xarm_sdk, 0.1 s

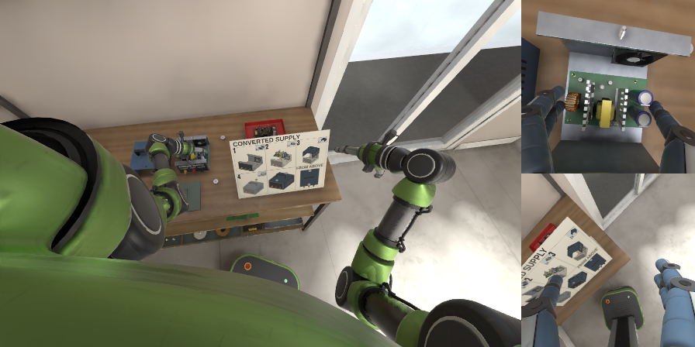R 523 -161 1239, 42 6 -91, -18 -97 -14, 126, tips 0 -75 146, 12 74 147, -12 74 147. L 525 539 913, 35 10 -93, 44 -90 7, 118, tips 0 67 145, 12 -68 146, -12 -69 146. Base. Camera 94 22 1824, 43 15 -89, 33 -94 0
right.set_servo_cartesian([522.7, -161.3, 1238.6, -171.0, -23.5, -14.2])
right.set_gripper_position(850)
right.move_thumb(0.0, -74.9, 145.6)
right.move_index(11.5, 73.7, 146.7)
right.move_middle(-11.5, 73.7, 146.7)
left.set_servo_cartesian([525.3, 538.7, 912.9, 176.0, -20.7, 27.4])
left.set_gripper_position(798)
left.move_thumb(0.0, 67.4, 145.5)
left.move_index(11.5, -67.5, 146.2)
left.move_middle(-11.5, -68.7, 146.4)
base.move(0.0, 0.0, 0.0)

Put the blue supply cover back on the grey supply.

right.set_servo_cartesian([522.6, -161.2, 1238.6, -170.9, -23.4, -14.2])
right.move_index(11.5, 73.6, 146.8)
right.move_middle(-11.5, 73.6, 146.8)
left.set_servo_cartesian([525.4, 539.3, 938.7, 176.1, -20.8, 27.4])
left.set_gripper_position(850)
left.move_thumb(0.0, 74.5, 145.4)
left.move_index(11.5, -73.2, 146.3)
left.move_middle(-11.5, -72.4, 146.4)
base.move(0.2, 0.0, 0.0)
